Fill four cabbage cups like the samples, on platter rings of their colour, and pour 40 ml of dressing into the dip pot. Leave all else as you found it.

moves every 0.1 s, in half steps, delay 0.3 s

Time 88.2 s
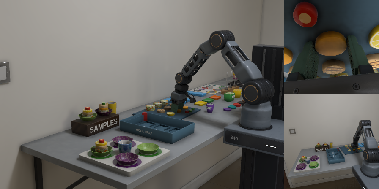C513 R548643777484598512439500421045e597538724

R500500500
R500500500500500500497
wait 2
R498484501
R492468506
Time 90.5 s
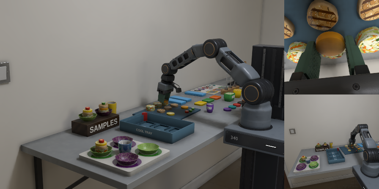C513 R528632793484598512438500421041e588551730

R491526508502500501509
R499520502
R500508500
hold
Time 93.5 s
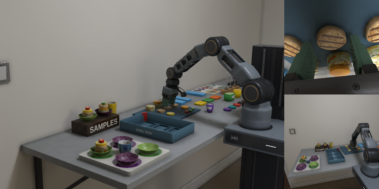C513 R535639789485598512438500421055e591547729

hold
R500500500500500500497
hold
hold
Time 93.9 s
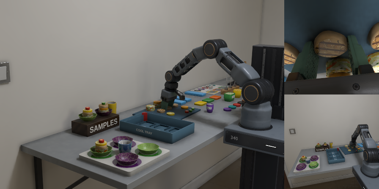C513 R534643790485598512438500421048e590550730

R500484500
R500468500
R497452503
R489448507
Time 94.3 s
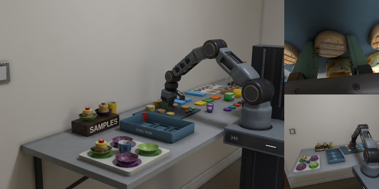C513 R534643790485598512438500421046e590550730

R473456519
R458470529
R447488536
R444498539
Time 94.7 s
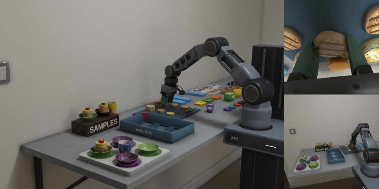C513 R534634791485598512438500421046e591547729

R455500532
R468500522
R484500510
hold
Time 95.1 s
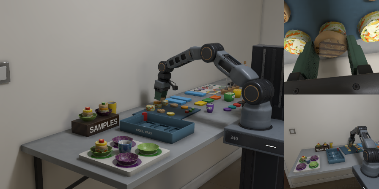C513 R524630798485598512438500421046e586557732

hold
R500498500499500502500
hold
R502500501
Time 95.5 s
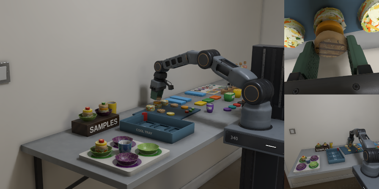C513 R519630801485598512438500421046e583563734

hold
R500502500
R500510500
R500520500500500500509
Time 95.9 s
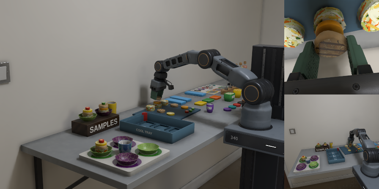C513 R519630801484598512438499421046e584563734

R500518500
hold
hold
hold
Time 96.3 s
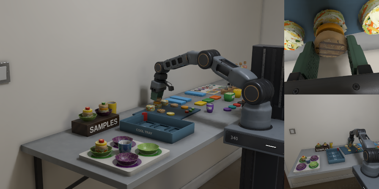C513 R519633801484598512438499421046e583564735

hold
R500488500
R502476499
R516474495
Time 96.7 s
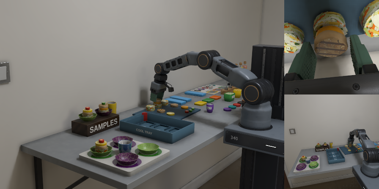C513 R519634801484598512438499421055e583564735

R535482490501500498497
R560488483
R581496475500502500500
R597502471
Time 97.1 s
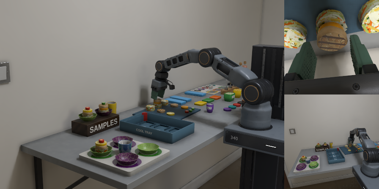C513 R522630800484598512438500421055e584561734

R601508470500500500497
R599512470
R600514468499500498497
R600516468
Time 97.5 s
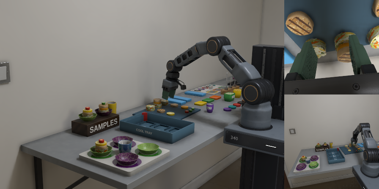C513 R539629795484598513438500422049e593546730

R597516471501500498497
R592516472
R585514474500500500497
R565512480
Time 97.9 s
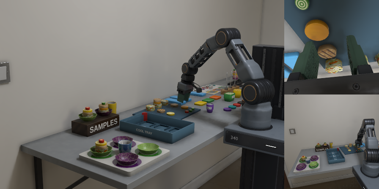C513 R560632788484598512438500421043e604535725

R541508488498500499497
R519504493
R505500497501500498497
R500500500
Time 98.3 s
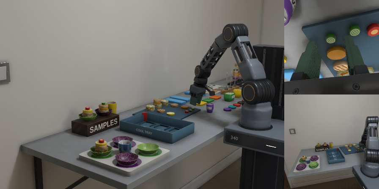C513 R577635783484598513438500421037e613529722

R500500500500500500497
hold
R500500500500500500497
R498500501
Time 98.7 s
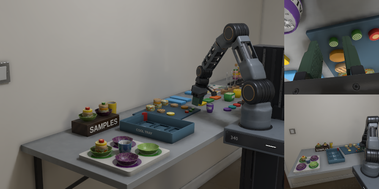C513 R577635783484598513438501421031e613529721

R487504509
R478512516
R471522520
R471528520498500499497
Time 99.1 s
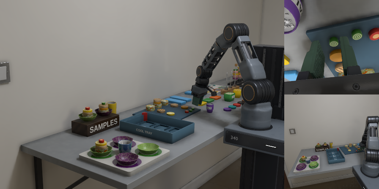C513 R577636784484598513438500421028e612530722

R481530513
R492528506500502500497
R499516502
R500504500502500501497
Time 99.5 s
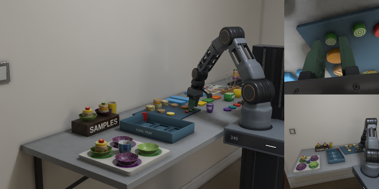C513 R571640787485598512438500421025e609534726

hold
R501498498500500500497
hold
R500498500
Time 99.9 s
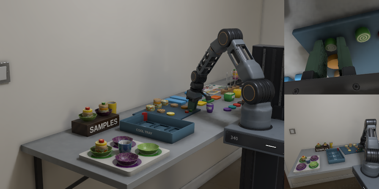C513 R571643788485598513438500422019e608536728

R495486503
R488470505
R466462508
R441464513
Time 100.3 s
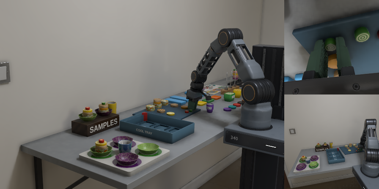C513 R571643788485598512438500422017e608536728

R421470520
R409474522
R403474524
R401476524499498502500
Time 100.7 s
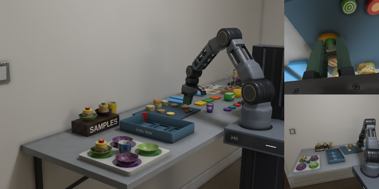C513 R562635790485598513438500422017e606535726

R403480524
R403484524
R407488524
R418492521
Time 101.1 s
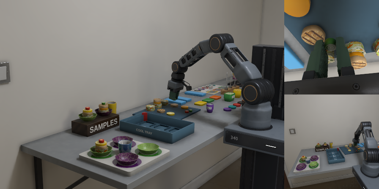C513 R542630795485598512438500421017e597542729

R438494517
R459498510
R479498506
hold
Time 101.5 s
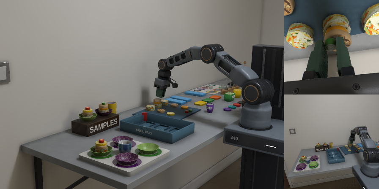C513 R523628800485598512438500421017e587556733

hold
hold
R500510500
R500520500500500500509
R501518498
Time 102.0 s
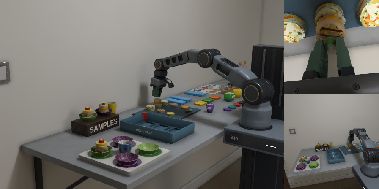C513 R519627801484598512438500421017e584562734

hold
hold
hold
hold
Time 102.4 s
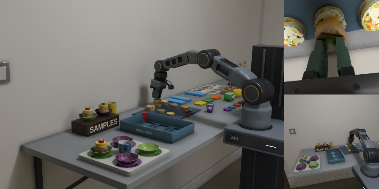C513 R519630801484598512438500421017e584563734

R500500500
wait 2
R500488500
R501478498
R511474493
R522482482501500502535
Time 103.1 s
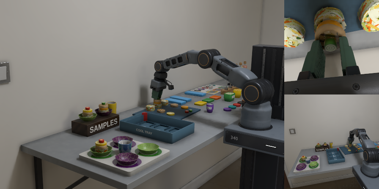C513 R519630801484598512438500421026e584563734

R538488472503500505500
R544492465505500506500
R539494470
R527496479502500501500
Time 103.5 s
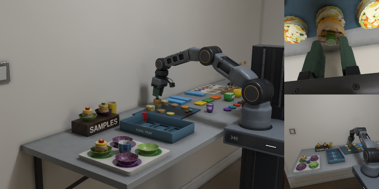C513 R522626799484598513438500421026e586557732

R514498490
R503500497500500500500
R500500500
hold
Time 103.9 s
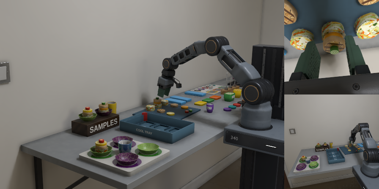C513 R529625793481597515438500421046e591545727

hold
hold
R491506508503500505500
R481516515506500508500
R467528525510500514500
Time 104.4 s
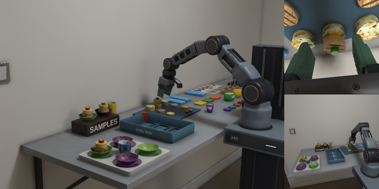C513 R530625793481597515438500421061e592545727

R456534533514500517500
R458540533514500517500
R466542527512500514497
R480538517508500509500
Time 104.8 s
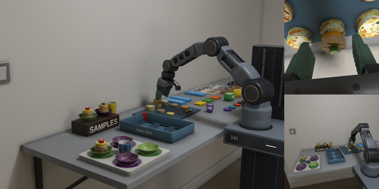C513 R526628796475595519438500421061e590547729

R492530506
R498516501501500502496
hold
R500500500500500500497
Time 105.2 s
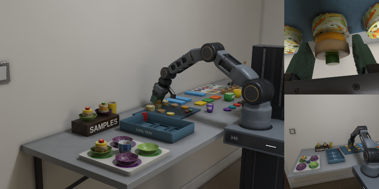C513 R519636801466590526438500421061e587555732

hold
R500500500500500500497
hold
R501500498500500500497
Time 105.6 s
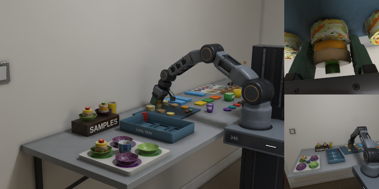C513 R519639802466590527438500421054e587556732

hold
hold
R500484500
R499468498
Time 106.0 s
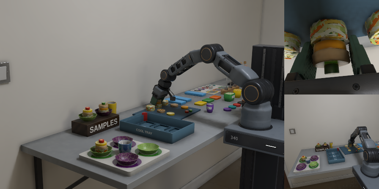C513 R519639802466590527438500421051e587556732

R498458493
R495462482
R489466461
R484474436
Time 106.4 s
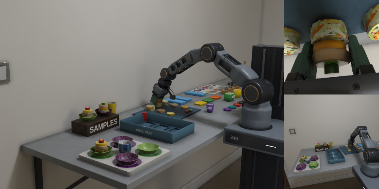C513 R518635801466590527438500421050e587554732

R478478416
R474482402
R470482394
R470482388
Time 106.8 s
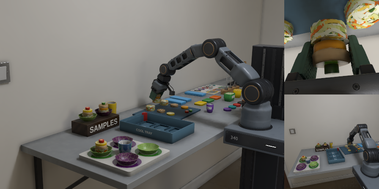C513 R516628793465590527438500421050e588547726

R471484391
R471486391498500499500
R471488391
R471490391
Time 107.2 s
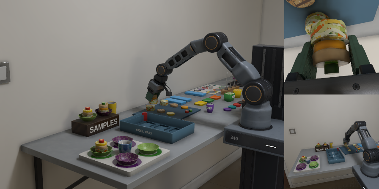C513 R510625771465590527438500421050e587539715

R471494391
R471498391
R471500389
R471500391
